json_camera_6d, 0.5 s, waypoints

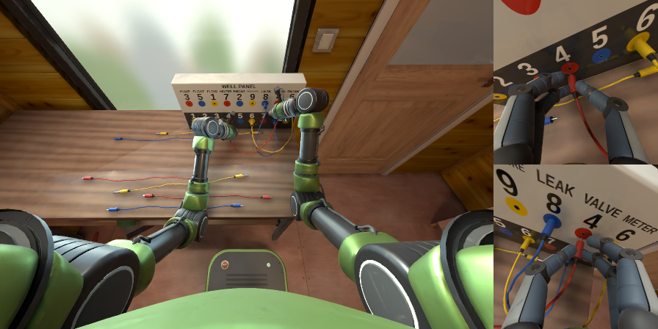R 135 -249 722, -2 -38 92, 89 -44 -16, 9, tips 0 -7 146, 12 24 147, -12 14 148. L -85 -189 809, 0 -39 92, 89 42 18, 10, tips 0 8 145, 12 -24 147, -12 -13 147. Base. Head 0 56. Camera 638, 0 -55 -83
{"right": {"position": [0.135, -0.249, 0.722], "rotation": [-0.465, -0.816, -0.344, 0.885, -0.435, -0.164], "gripper": 0.009, "thumb": [0.000, -0.007, 0.146], "index": [0.012, 0.024, 0.147], "middle": [-0.012, 0.014, 0.148]}, "left": {"position": [-0.085, -0.189, 0.809], "rotation": [0.452, -0.823, -0.344, 0.892, 0.415, 0.179], "gripper": 0.010, "thumb": [0.000, 0.008, 0.145], "index": [0.012, -0.024, 0.147], "middle": [-0.012, -0.013, 0.147]}, "base": [0.000, 0.000, 0.000], "head": [0.001, 0.981]}

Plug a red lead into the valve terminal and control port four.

{"right": {"position": [0.135, -0.265, 0.731], "rotation": [-0.468, -0.817, -0.338, 0.884, -0.441, -0.157], "gripper": 0.000, "thumb": [0.000, 0.005, 0.140], "index": [0.012, 0.024, 0.147], "middle": [-0.012, -0.008, 0.139]}, "left": {"position": [-0.085, -0.204, 0.817], "rotation": [0.453, -0.820, -0.350, 0.892, 0.415, 0.182], "gripper": 0.000, "thumb": [0.000, -0.003, 0.140], "index": [0.012, -0.024, 0.147], "middle": [-0.012, 0.009, 0.136]}, "base": [0.000, 0.000, 0.000], "head": [-0.004, 0.975]}
